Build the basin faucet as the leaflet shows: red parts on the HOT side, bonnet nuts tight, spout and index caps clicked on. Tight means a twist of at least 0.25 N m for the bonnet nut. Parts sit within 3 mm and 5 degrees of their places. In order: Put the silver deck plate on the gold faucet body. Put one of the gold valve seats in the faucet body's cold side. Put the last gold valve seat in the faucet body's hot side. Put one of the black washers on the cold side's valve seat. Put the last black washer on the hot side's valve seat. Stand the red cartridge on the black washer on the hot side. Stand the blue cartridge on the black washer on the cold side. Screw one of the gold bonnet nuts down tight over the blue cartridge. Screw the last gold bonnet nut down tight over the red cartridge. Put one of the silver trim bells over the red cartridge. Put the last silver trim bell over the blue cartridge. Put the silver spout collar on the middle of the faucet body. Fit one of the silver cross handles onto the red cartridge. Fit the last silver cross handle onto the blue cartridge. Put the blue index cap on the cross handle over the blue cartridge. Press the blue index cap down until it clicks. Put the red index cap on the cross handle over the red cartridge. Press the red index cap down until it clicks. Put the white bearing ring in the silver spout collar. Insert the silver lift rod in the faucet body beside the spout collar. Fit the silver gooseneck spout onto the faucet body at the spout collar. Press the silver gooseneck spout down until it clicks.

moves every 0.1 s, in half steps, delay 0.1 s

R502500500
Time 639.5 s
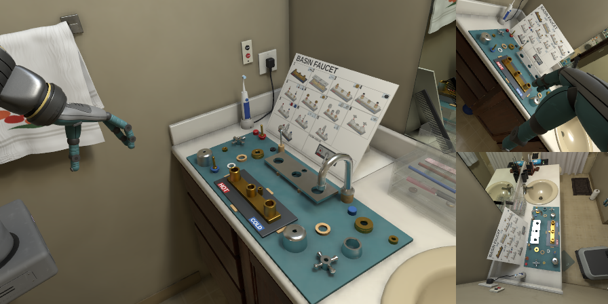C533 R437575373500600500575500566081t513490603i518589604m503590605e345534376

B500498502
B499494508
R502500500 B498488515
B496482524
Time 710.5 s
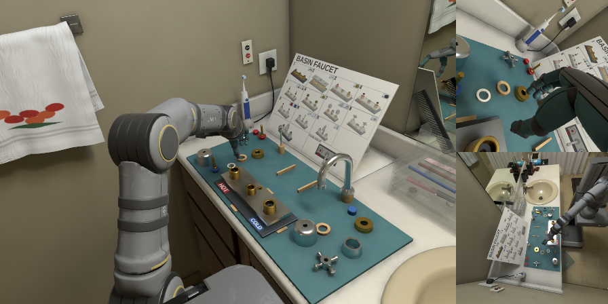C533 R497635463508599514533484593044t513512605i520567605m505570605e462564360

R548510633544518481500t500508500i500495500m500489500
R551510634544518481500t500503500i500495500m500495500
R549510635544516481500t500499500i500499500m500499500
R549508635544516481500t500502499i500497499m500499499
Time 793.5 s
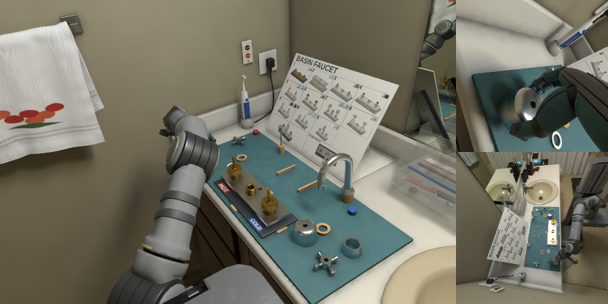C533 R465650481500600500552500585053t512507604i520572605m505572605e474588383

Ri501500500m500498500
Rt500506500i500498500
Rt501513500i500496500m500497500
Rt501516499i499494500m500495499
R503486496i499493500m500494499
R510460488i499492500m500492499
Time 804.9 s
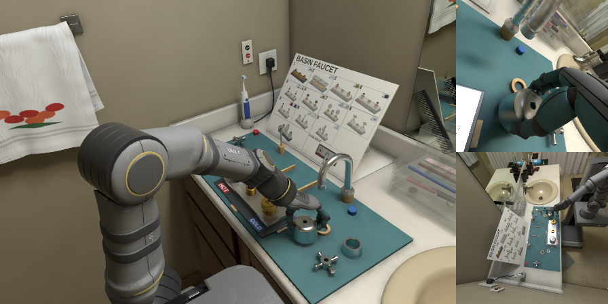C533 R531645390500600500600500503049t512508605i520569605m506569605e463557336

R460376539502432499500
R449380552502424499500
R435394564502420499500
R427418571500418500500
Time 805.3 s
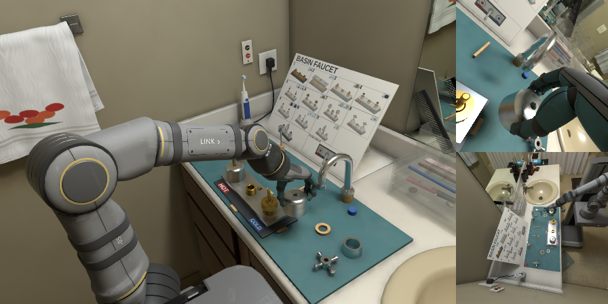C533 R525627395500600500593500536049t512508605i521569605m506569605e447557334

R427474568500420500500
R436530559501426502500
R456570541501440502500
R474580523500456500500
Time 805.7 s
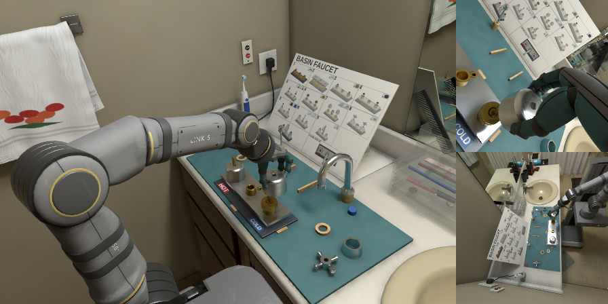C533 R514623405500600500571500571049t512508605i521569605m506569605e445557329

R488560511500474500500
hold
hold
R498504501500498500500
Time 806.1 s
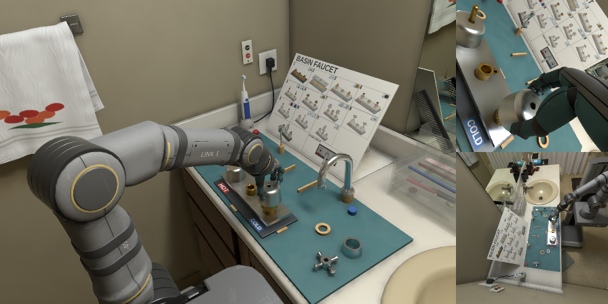C533 R512632407500600500560500580049t512508605i521569605m506569605e450556330

hold
hold
Rt502514499
hold
R499500503497500499500
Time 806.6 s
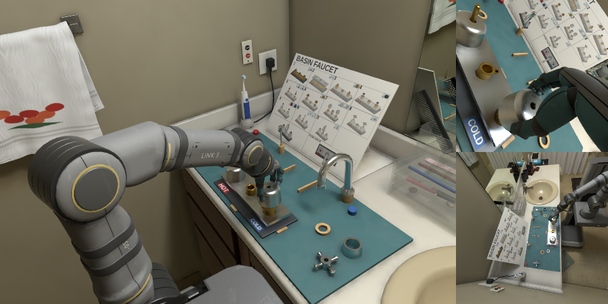C533 R512633407500600500559500581049t512508605i521569605m506569605e451556330

R499502503
R499504503
R499506503
R499510503
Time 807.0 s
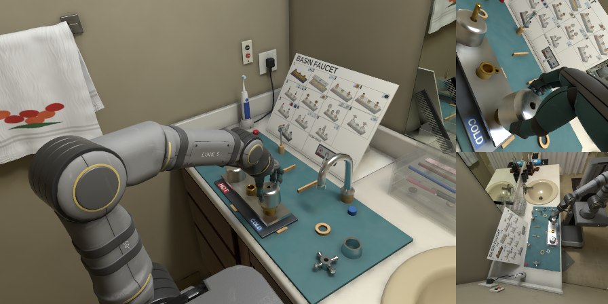C533 R512633407500600499559501581049t513508605i521569605m506569605e451556330

R498514501
R498516501
R498516501
R499514503t500514498i499493499
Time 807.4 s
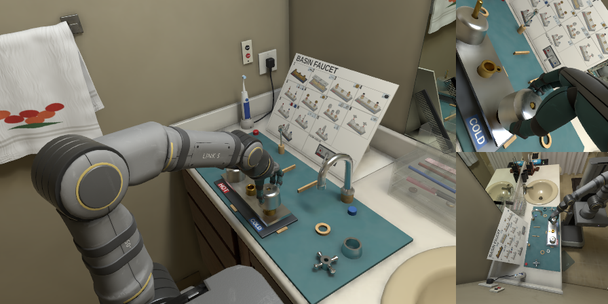C533 R512635407500600499559501581049t513508605i521569605m506569605e451556330

R499514503
R498516501
R500516500
R500516500
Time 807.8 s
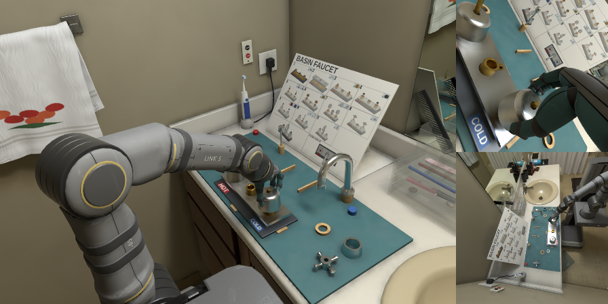C533 R512637407500600499559501581049t513508604i520568605m506569605e452556331

R501516502
R501516502
R499516503
R498516501
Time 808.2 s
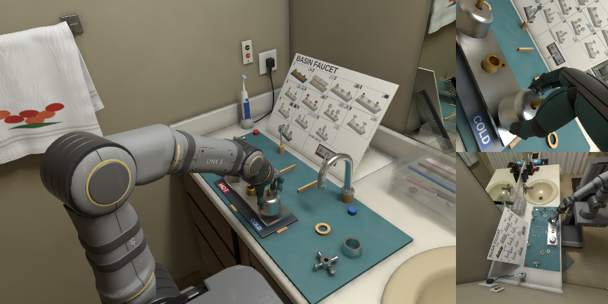C533 R512640407500600499559501581049t513508604i520569605m506569605e454556332

R498516501
R500514500
hold
hold
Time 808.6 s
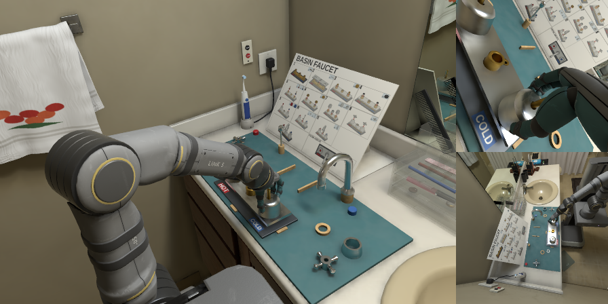C533 R512642407500600499559501581049t513508604i520569605m506569605e455556333

hold
Rt499513499i499494500m500494499
Rt500506500i500497500m500497500
Rt500499500i500501500m500501500
hold
Rt500498500i500502500m500502500
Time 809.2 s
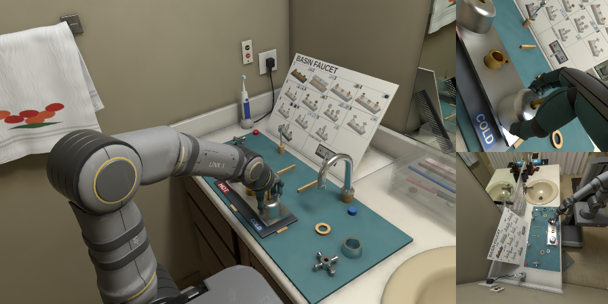C533 R512643407500600499559501581051t513506604i520570605m506570606e455556333

Rt500498500i500502500m500502500
Rt500496500i500504500m500504500
R499498503t500498500m500504500
hold
Rt500501500m500501500
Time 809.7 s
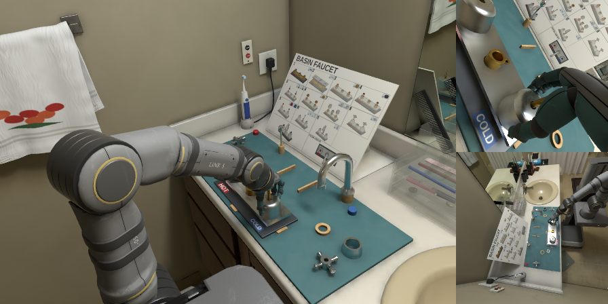C533 R512643407500600499559501581059t513503604i520574605m506574606e455556333

R500494500i500501500
R505470497500502500500
R515444490500504500500
R545434469500510500500
R576442446500514500500
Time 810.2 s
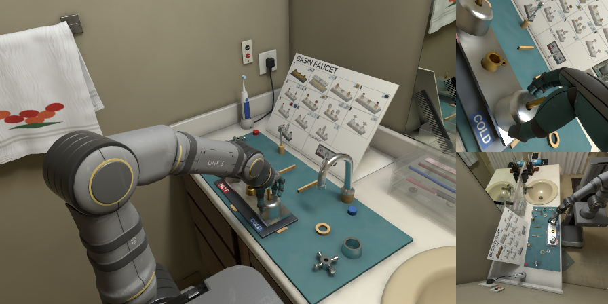C533 R512639407500600499560501580059t513504604i520575605m506575606e454556332

R602472428500520500500
R615500418500522500500
R620526416500522500500
R622542415500522500500
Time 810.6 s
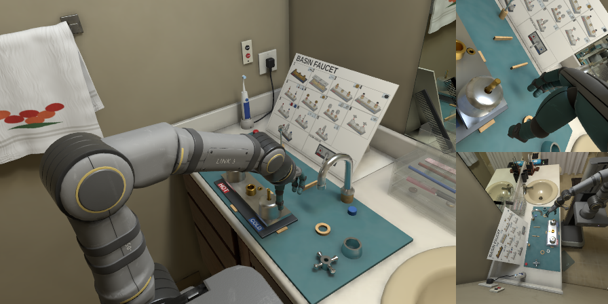C533 R528633396499600500567501574059t513504604i520575605m506575606e456556331

R622550415499522498500
R617552417499520498500
R601546426499518498500
R582538441
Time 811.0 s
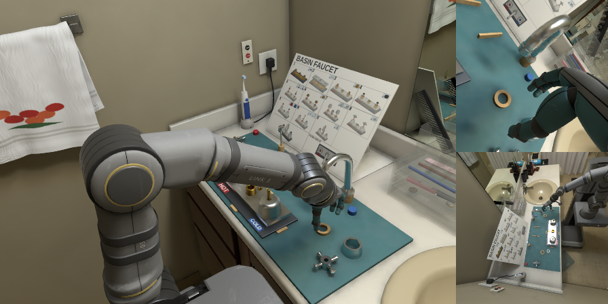C533 R544640385499600500574501567059t513504604i520575605m506575606e464557334

R552524461499508498500
hold
hold
hold
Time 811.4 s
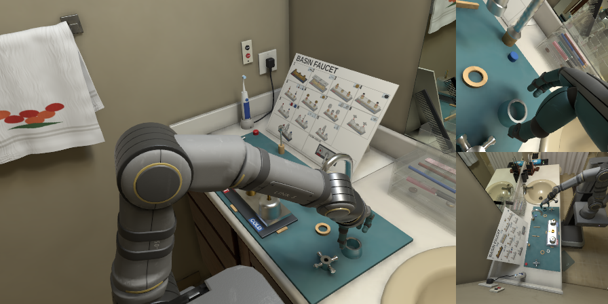C533 R554645377499600500578501563059t513504604i520575605m506575606e471559336

R501500502
hold
R499502503t500503500i500497500m500497500
R498512505t500505500m500498499
R498524505t500502500m500498500e514502497
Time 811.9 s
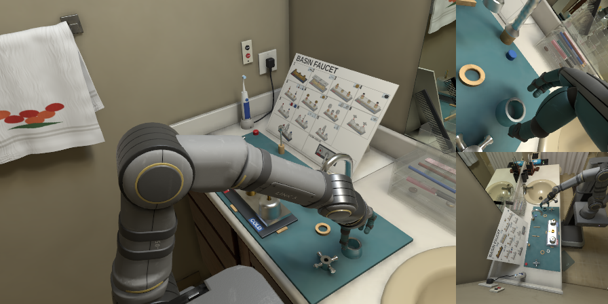C533 R555645377500600499578500562056t513505604i520573605m506573605e472559336

R498534505
R498536505
R497532504
R499526503
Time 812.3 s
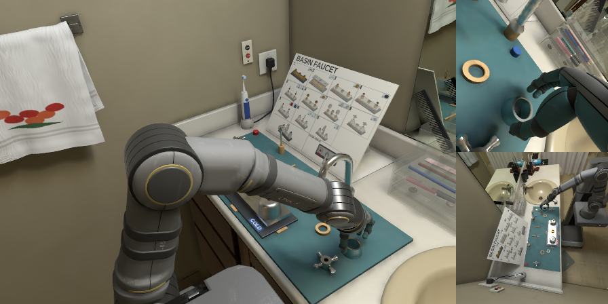C533 R555650377500600499578500562053t513507604i520572605m506572605e474559336

R498516501
hold
hold
hold
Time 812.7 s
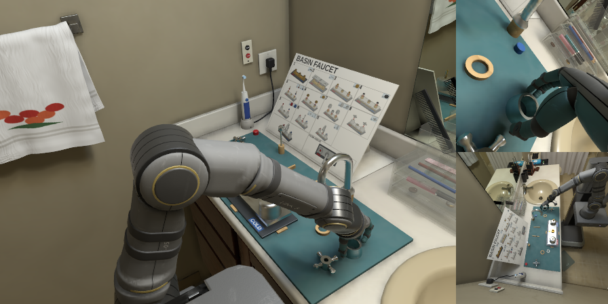C533 R555652377500600499578500562053t513507604i520572605m506572605e476560336

hold
Rt500505500i500495500m500495500
hold
Rt500505500i500495500m500495500
Rt500504500i500495500m500495500
Rt500504500i500495500m500494500
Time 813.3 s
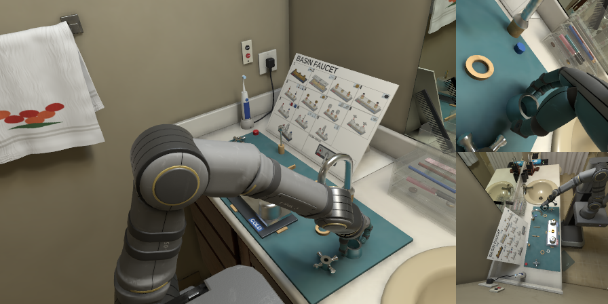C533 R555652377500600499578500562043t513511604i520567605m506567606e476560336

Rt500504500i500495500m500494500
Rt500504500i500495500m500494500
Rt500503500i499499500m500498499
Rt500508499i499497500m500497499
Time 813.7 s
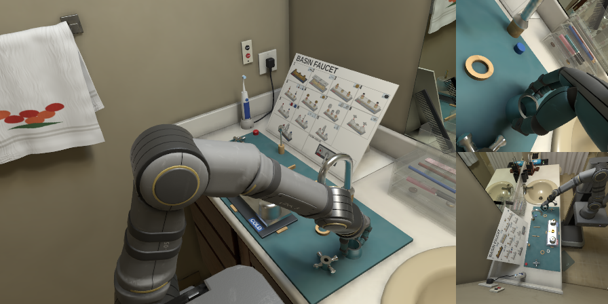C533 R555652377500600499578500562037t513513605i521562605m506562606e476560336

Rt501514498i499495499m500495498
R499484503
R496454505502496499500t501515498i499492499m499492498
R485420515502492499500
R469392530500488500500t501514497
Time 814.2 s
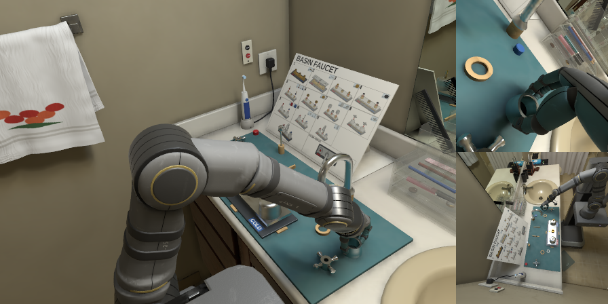C533 R555651378500600500578500563035t513515605i520562605m505562605e475560336

R447386549500484500500
R426392569498480501500
R410408582500478500500
R398426593498476501500
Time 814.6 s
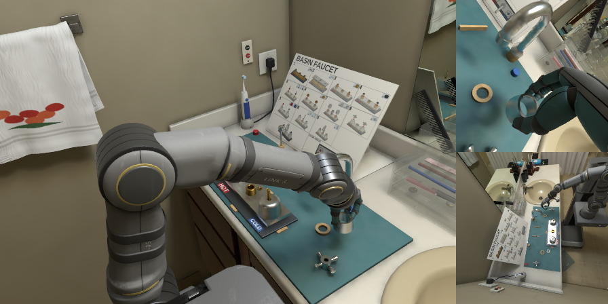C533 R548634384500600500573500568034t513515604i520562606m505561605e465557334

R392442600500476500500
R388456605498476501500
R386470606500474500500
R385480607500474500500
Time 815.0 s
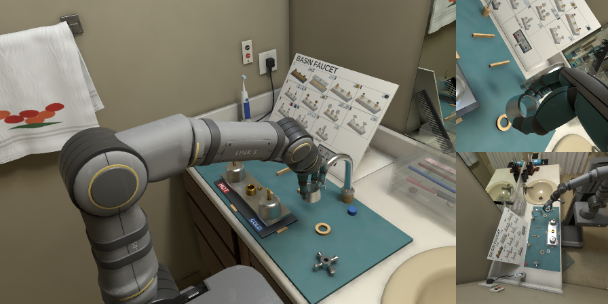C533 R530624400500600499563500578034t513515604i520562606m505561605e456556332

R383494608500474500500t500515497
R385508607500476500500
R391534601500478500500
R405562589501480502500
